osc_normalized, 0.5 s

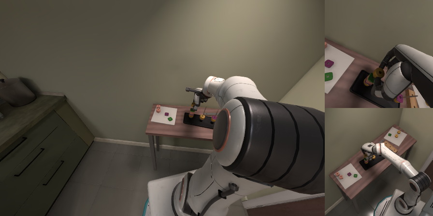R 546 -211 151, 4 8 -100, 90 -43 0, 16, tips 24 41 153, 24 94 155, 9 64 89, -14 60 80, -31 59 72. Base. Camera 21 139 683, 71 -15 -68, -21 -98 0

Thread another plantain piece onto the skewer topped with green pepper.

[0.001, -0.001, -0.195, 0.000, 0.000, 0.000, 0.98, 0.000, 0.000, 0.000, 0.000, 0.000, 0.000, 0.000, 0.000, 0.000, 0.000, 0.000, 0.000, 0.000, 0.000, 0.000, 0.000, 0.000, 0.000]
